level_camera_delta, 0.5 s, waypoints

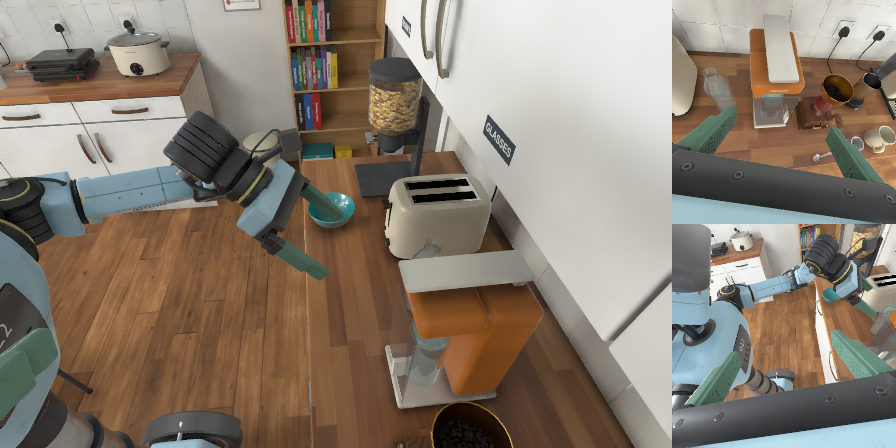R -238 193 90, -17 51 84, 98 -1 20, 110. L -23 378 373, 73 67 -14, -18 -1 -98, 110. Camera 799, -2 68 73, 100 2 0

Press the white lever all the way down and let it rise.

R500500500 L497500500
